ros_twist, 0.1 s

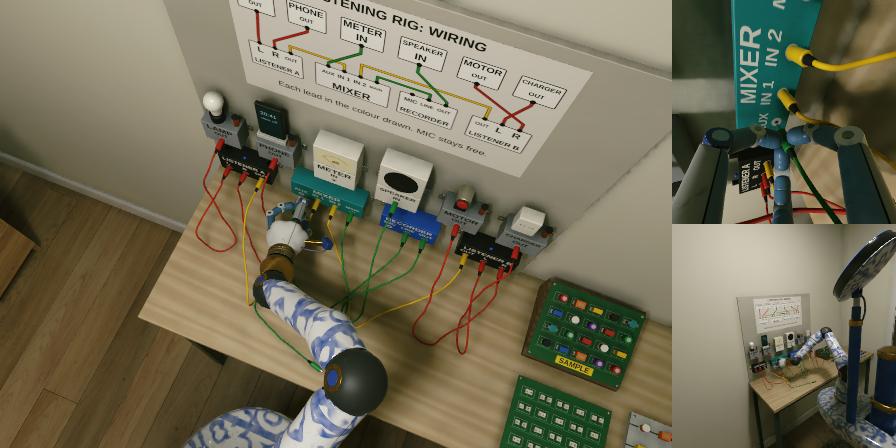R 654 176 111, 90 20 -39, -44 29 -85, 8, tips 0 -11 132, 12 5 134, -11 4 134. Base. Camera 199 -93 1282, 35 13 -93, 38 -92 1

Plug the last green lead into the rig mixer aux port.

twist: {linear: {x: 0.000, y: 0.000, z: 0.000}, angular: {x: 0.00, y: 0.00, z: 0.00}}
gripper: {position: 0.000}
thumb: {thumb_x: 0.000, thumb_y: 0.000, thumb_z: 0.000}
index: {index_x: 0.000, index_y: 0.000, index_z: 0.000}
middle: {middle_x: 0.000, middle_y: 0.000, middle_z: 0.000}
cmd_vel: {linear: {x: 0.000, y: 0.000}, angular: {z: 0.00}}
